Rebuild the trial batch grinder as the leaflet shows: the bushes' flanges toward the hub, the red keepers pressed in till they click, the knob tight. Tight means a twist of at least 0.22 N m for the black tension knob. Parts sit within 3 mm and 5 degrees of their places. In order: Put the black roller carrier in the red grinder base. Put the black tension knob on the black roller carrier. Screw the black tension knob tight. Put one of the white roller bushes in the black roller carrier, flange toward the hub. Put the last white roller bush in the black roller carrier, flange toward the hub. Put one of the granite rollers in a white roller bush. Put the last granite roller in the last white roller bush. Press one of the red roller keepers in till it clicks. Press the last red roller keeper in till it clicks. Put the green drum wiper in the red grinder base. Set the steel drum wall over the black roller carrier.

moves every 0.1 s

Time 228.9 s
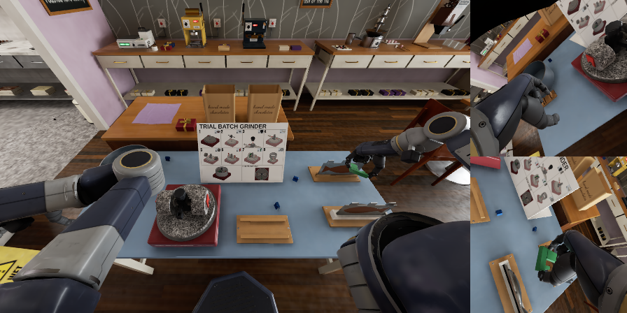C547 R611610338513598488437518576034t515514624i515581625m506545563r490543555l478542551e625558250 L388611299500600500488500401032t515485624i515421625m506456574r490460566l478461559e447573304

R478492489491483504500
R477495489491483503500e500493519
R476497489491483503500e500495517
R476498488491484503500e499496520
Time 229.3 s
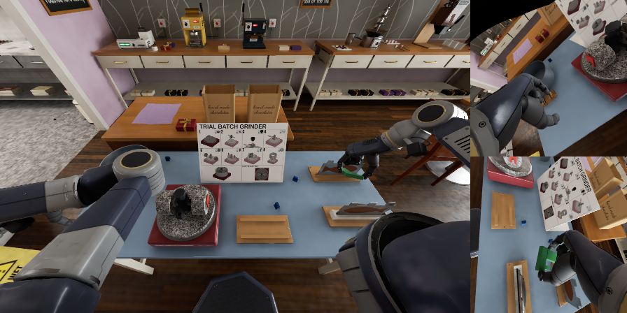C547 R601608333512597478419523554034t515514624i515581625m506545563r490543555l478542551e625557257 L388612299500600500488500401032t515485624i515421625m506456574r490460566l478461559e447573304

R476499488491484502500e499498519
R475500488491483502500e498498521
R480499490493487501500
hold
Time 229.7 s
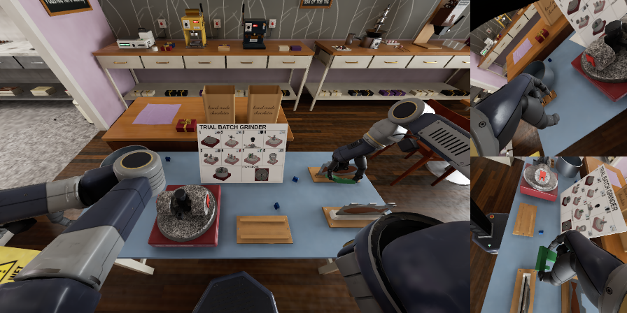C547 R592608328516594469408526530034t515514624i515581625m506545563r490543555l478542551e625556264 L388612299500600500488500401032t515485624i515421625m506456574r490460566l478461559e447573304

R498498498499499500500
hold
hold
R488500494497493500500
